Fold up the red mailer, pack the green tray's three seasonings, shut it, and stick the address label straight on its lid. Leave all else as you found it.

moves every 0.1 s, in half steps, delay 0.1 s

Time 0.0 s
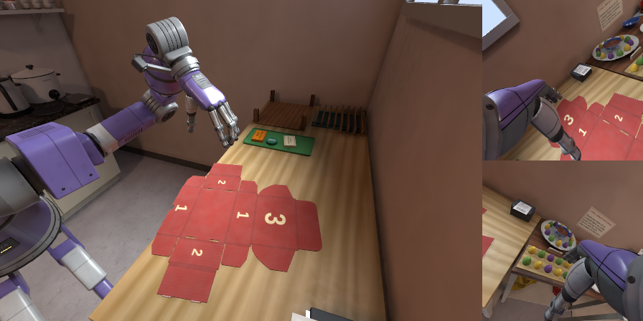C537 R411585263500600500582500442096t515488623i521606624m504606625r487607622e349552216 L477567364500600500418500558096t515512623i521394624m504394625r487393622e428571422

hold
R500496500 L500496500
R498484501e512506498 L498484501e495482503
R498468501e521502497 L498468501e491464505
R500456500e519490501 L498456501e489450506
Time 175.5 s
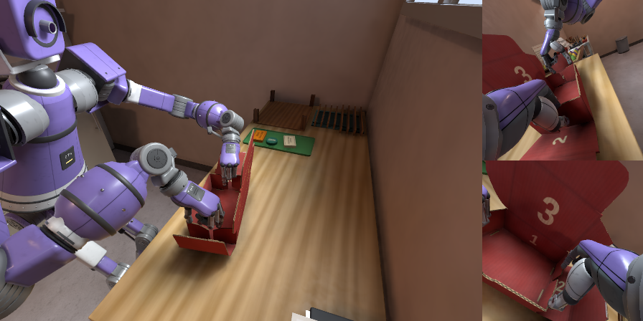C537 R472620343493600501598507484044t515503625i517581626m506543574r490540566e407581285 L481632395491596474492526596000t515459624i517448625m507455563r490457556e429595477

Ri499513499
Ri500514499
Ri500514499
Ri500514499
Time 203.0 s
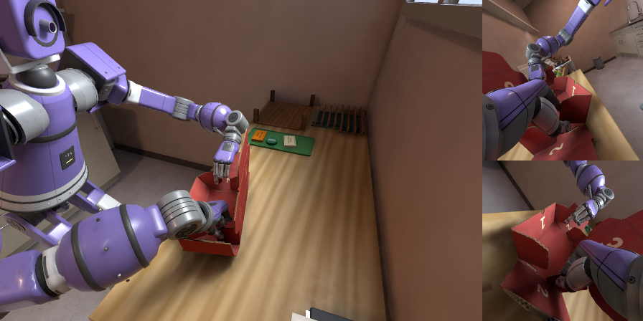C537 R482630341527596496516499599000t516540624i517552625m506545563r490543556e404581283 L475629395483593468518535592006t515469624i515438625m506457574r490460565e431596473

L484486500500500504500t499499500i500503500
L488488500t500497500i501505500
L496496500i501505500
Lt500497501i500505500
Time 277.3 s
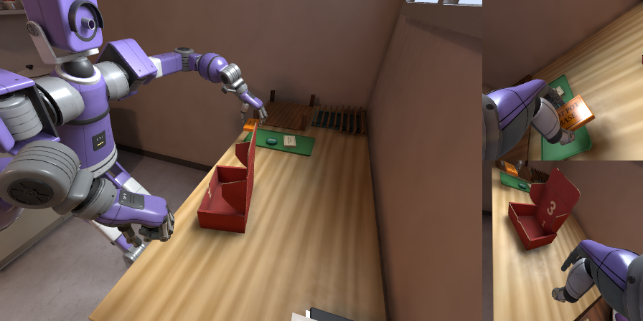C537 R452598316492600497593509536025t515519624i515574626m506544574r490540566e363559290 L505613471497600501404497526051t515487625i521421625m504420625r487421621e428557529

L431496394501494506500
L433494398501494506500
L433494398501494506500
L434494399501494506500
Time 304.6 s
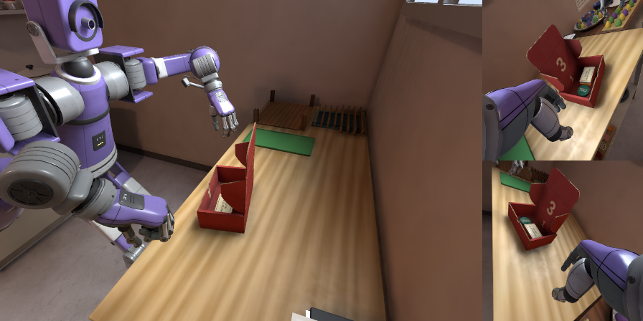C537 R452598316492600497593509536025t515519624i515574626m506544574r490540566e363559290 L477598428494600506435492576038t515479624i521426625m504424626r487425622e446556516

hold
Rt500499500i500502500m500500501
Rt500493501i501508501m499499510
Rt500484502i504520501m498512533
Rt500475500i505524500m499542547
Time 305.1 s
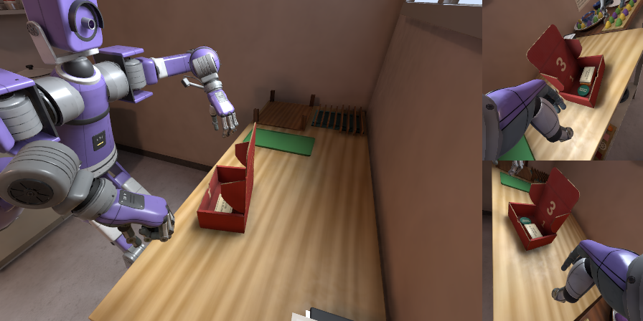C537 R452598316492600497593509536028t515517625i515577626m506543577r490540566e363559290 L476598428494600506435491575039t515481624i521426625m504426626r487425622e446556516

Rt501480499i506521498m500555539
Rt500484497i505512497m502545517
Rm501523502
Rm501513499
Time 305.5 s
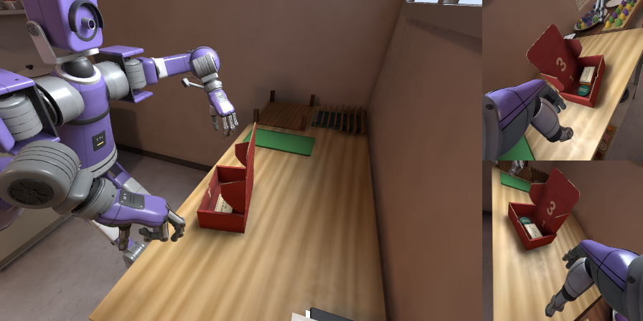C537 R452598316492600497593509536092t515492624i522603625m505594626r490540566e363559290 L476598428494600506435491575039t515481624i521426625m504426626r487425622e446556516

hold
hold
hold
hold
Lt500501500i500498500m500500499
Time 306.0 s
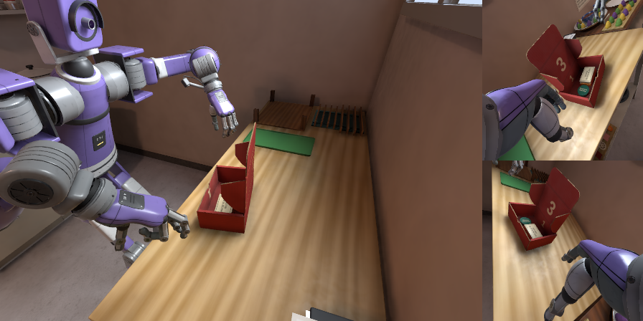C537 R452598316492600497593509536096t515488623i523601626m506606625r490540566e363559290 L476598428494600506435491575039t515481624i521426625m504426626r487425622e446556516

Lt500508502i499491502m500509495r500506498
Lt500518502i497481502m501522480r501520487
Lt501522500i495474499m502528461r502534463
Lt500521497i495481497m502520457r502528455
Lt500515497i497488497m501507472r502513464
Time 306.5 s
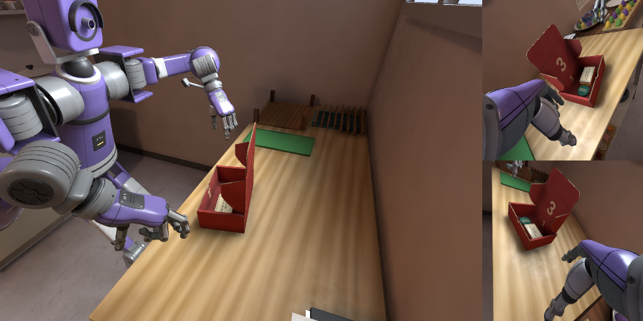C537 R452598316492600497593509536096t515488623i523601626m506606625r490540566e363559290 L476598428494600506435491575054t515497626i518407627m505449604r488448606e446556516

hold
Lt500504499m500500496r501501493
Li500497499r500499495
hold
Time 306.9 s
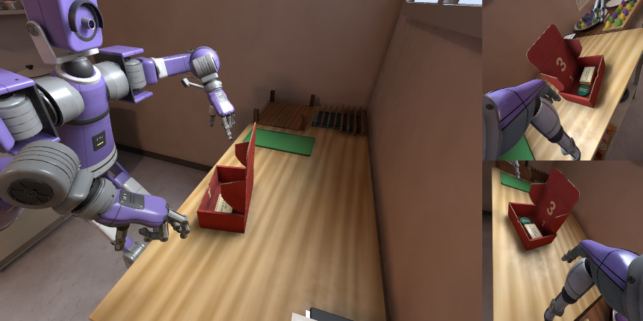C537 R452598316492600497593509536096t515488623i523601626m506606625r490540566e363559290 L476598428494600506435491575070t515512623i515397624m506456576r490461570e446556516

hold
hold
R506508511506490494500t500502501i501502499m500497500 L505480468499488498500t500495501i500501500
R513514520512478489500t500505502i501500500 L512460434498476496500t500489501i499506501e559480433
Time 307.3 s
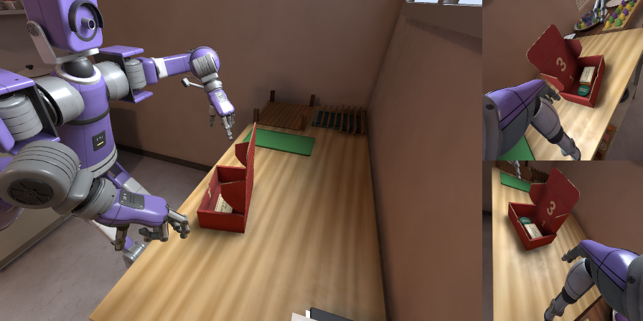C537 R452598316493600497593508537096t515488623i523601626m506606625r490540566e363559290 L477598427494600506434491575071t515512623i515395624m506456574r490460566e446556516

R517518523516474487500i500502499m500499500 L516450416500472496500t500484501i499511501
R515518524517474486500t500509502i500501499m500499500r500500499 L516450416500472496500t500487500i500510500
R516518525516474487500t500502500i500503499m500497500r500500501 L515448414497470495500t500488500i500507499
R516518525516474487500t500504500i500501499m500495500r500500501 L515448414497470495500t500487500i500508499
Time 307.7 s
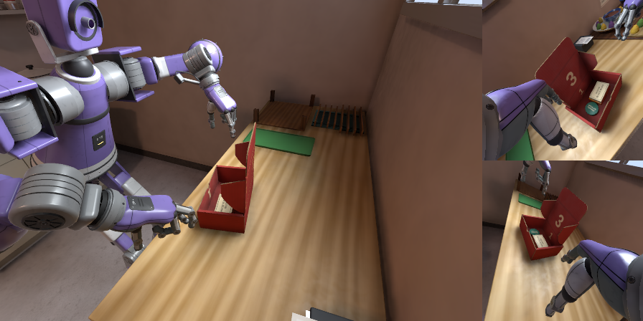C537 R455602322502600509584494554091t515495625i523598627m506604625r490540566e363561290 L480587409496600504420494559048t515495624i515408626m506456574r490460566e460551499

R516518525517474486500m500495500r500500501 L516446412497470495500t500485500i500512500e538458395
R515518524516476487500t500504500i501499499m500495500 L514448413497470495500t500488500i500513500e526452393
R515518524516474487500t500504500i501497498m500495500r500500499 L514448413497468495500t500491500i500513500
R515518524517474489500i501497498m500495500 L515448414497470495500t500503500i500505500
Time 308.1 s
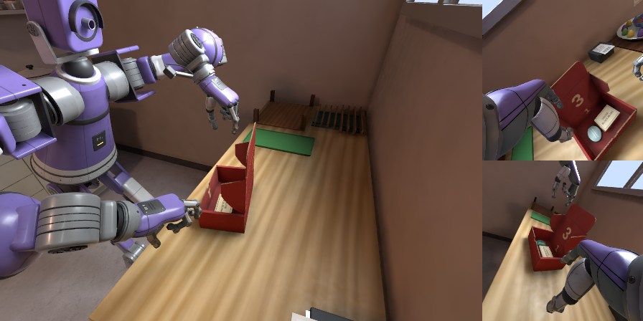C537 R459606328509597521571479568082t515499625i523594628m506597625r490540567e367566291 L483575390499600502408498539025t515480624i515422625m506456574r490460566e469542476

R516520525517474489500t500503499i500506498m500495500 L521450413497470495500t501498499i501504499m500500499r500500499
R516518525516474487500t500503499i500512498m500495500 L531456419497472495500t500501500i500502500m500500501
R518518524516474487500t500504500i500510499m500495500 L549478439497482495500t500497500i500504500m500500501
R518518524516476487500i500497500m500499500 L565500465498492496500t500497501
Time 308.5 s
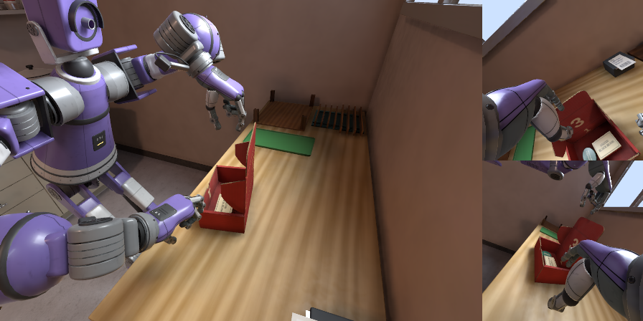C537 R463610334512593536553464577078t515503624i524602625m506591625r490540566e373572293 L489565372502600500402502518022t515479624i515427625m506456574r490460566e469535452

R519520526516474487500t500509501i500490501m500497500r500500499 L567512484t500498500i500501500
R517520527516474487500t500505500i500494500m500495500r500500501 L553514494t500494499i500506499m500500498r500500499e501506493
R518518524514476488500i500494500 L526508497t500499500i500501500m500500499r500500501
R515520524514474488500t499502500i500491500m500495500r500500501e551524527 Lt500495499i500504499m500500499r500500499
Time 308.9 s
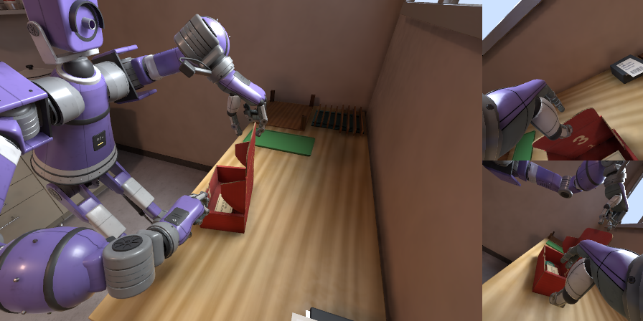C537 R467614340513586549534450580066t516510625i524595626m506587625r490540566e382580297 L502567368502600500401502516015t515474624i515431625m506456574r490460565e468536446

R518524524516474487500t499503500i500489500m500495500e554522532 Lt500502501i500499501m500500501r500500501
R517532523514476488500i500489500m500495500 Lt500502500
R511542517510484492500t500503500i500496500
R505546509i500496500
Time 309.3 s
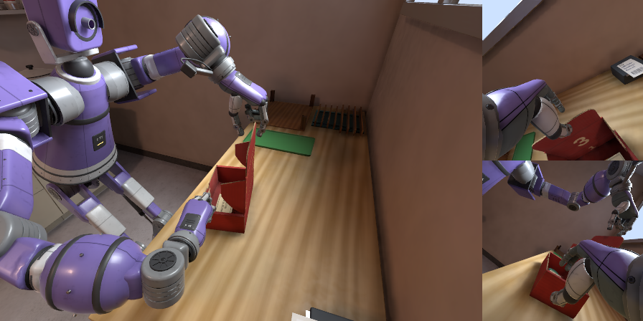C537 R470620345510579560514439578054t515512625i524582626m506581625r490540567e393586304 L502567368503600499401503516016t515475624i515430626m506457574r490460566e468536446

R501534502500498500500t500504500m500498500r500500499 L500500500
R499522498t500501500m500499500
R500518500t500504500i500498500m500497500
R500520500t500499500i500498500m500498500
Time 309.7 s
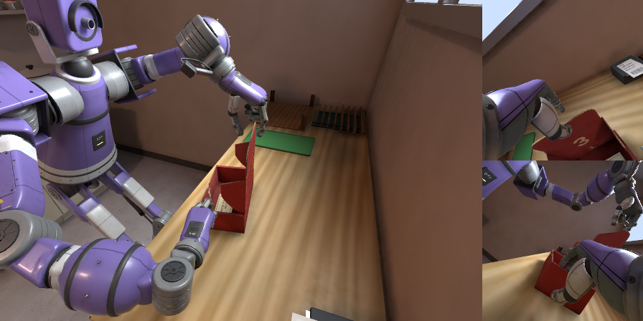C537 R471625346510578562512437577052t515515625i524581626m506582625r490540566e397589308 L502567368503600499401503516017t515476624i515430626m506457574r490460566e468536446

R500520500m500496501
hold
Ri499495500m500493501
Ri499494500m499492501
Ri499493499m499491500
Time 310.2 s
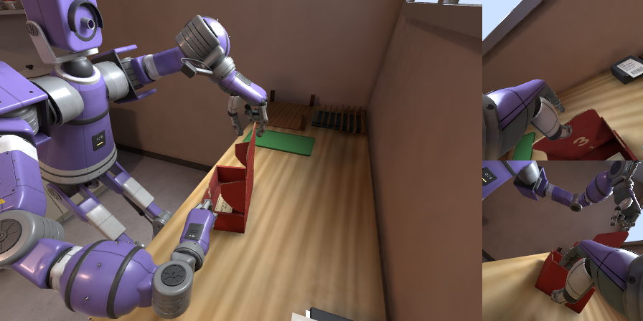C537 R471626345510577563512436576054t515515625i524582626m507584625r490540566e397590308 L501567368503600499401503516017t515476624i515430626m506457574r490460566e468536446

Rm499490500
Ri500493499
Ri500493499m499489500 L504500498
hold
Rm499488500
Ri499494500
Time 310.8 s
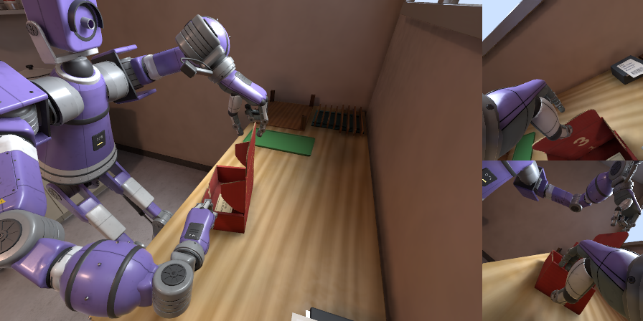C537 R471625346510577563511436576052t515514625i524580625m506583625r490540566e397590308 L502567368503600499401503516017t515476624i515430626m506457574r490460566e468536446

Rm500488499
Rm500487499
L503514501
Rm499486499 L502536499
